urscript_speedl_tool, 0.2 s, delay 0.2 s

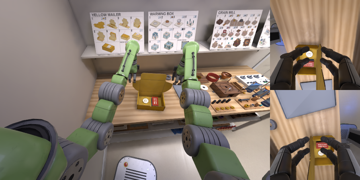R 324 488 526, 0 100 0, -11 0 -99, 30, tips 19 -23 146, 18 23 146, -18 23 147, -18 -23 147. L -19 488 551, -1 100 1, 7 -1 100, 30, tips 18 23 146, 18 -23 146, -18 -24 146, -18 23 147. Base. Head 10 48. Camera 735, 0 75 67, 100 0 0

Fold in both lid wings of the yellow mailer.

speedl(in_tool([-0.001, 0.004, -0.003, 0.00, 0.00, 0.00]), a=5) # right
rq_move(194) # right
set_thumb([0.000, 0.000, 0.000]) # right
set_index([0.000, 0.000, 0.000]) # right
set_middle([0.000, 0.000, 0.000]) # right
set_ring([0.000, 0.000, 0.000]) # right
speedl(in_tool([0.000, -0.007, -0.005, 0.00, 0.00, 0.00]), a=5) # left
rq_move(194) # left
set_thumb([0.000, 0.000, 0.000]) # left
set_index([0.000, 0.000, 0.000]) # left
set_middle([0.000, 0.000, 0.000]) # left
set_ring([0.000, 0.000, 0.000]) # left
set_base([0.000, 0.000, 0.00])
set_head([0.00, 0.00])
